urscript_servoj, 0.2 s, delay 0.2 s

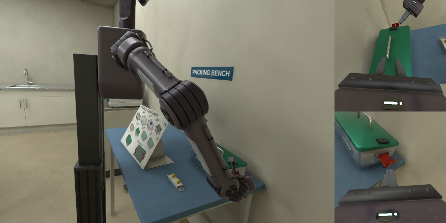R joints 45 57 -104 70 23 28 -141, 538 -263 68, 60 68 -42, 79 -44 42, 0. L joints 73 50 -114 103 -5 -3 -136, 498 43 162, 37 -69 -62, -92 -21 -32, 25. Torso joints 916. Base. Camera 84 -856 506, 19 96 -22, 98 -18 6
servoj([0.7935, 0.9902, -1.8097, 1.2292, 0.4101, 0.4836, -2.4580]) # right
rq_move(255) # right
servoj([1.2731, 0.8706, -1.9925, 1.8032, -0.0898, -0.0523, -2.3779]) # left
rq_move(196) # left
set_torso([0.916])
set_base([0.000, 0.000, 0.0000])

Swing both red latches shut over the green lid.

servoj([0.7347, 0.8918, -1.7791, 1.0956, 0.4441, 0.5263, -2.4230]) # right
rq_move(253) # right
servoj([1.1953, 1.0414, -2.0556, 1.7214, 0.0398, 0.1912, -2.3928]) # left
